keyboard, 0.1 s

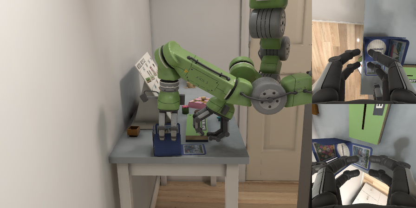R 143 415 1028, -50 86 -4, 86 50 6, 20, tips 19 -18 131, 18 18 131, -18 18 131, -18 -18 131. L 20 381 973, -6 100 3, 8 -2 100, 17, tips 18 16 146, 18 -16 147, -18 -16 147, -18 16 146. Base. Camera 457, -1 27 96, 100 5 0

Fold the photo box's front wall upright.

R> x1 L> f1 x1
